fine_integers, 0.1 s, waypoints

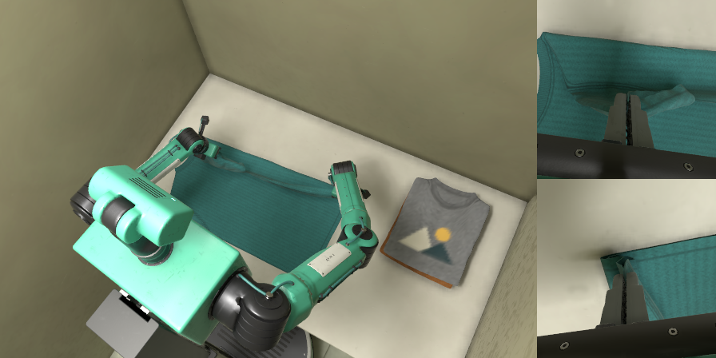R 651 -97 59, 6 1 -100, -99 -10 -6, 2. L 504 389 148, 35 4 -94, 10 -99 0, 3. Base. Camera 6 -495 1792, 28 35 -89, 58 -80 -13
65083,-9693,5926,-22901,20801,-674,223,50370,38920,14778,-30702,-1617,-5581,288,0,0,0

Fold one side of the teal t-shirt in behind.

66084,-9612,6727,-22770,20690,-877,0,53540,39225,17426,-30848,-1629,-4862,0,-1,-1,0
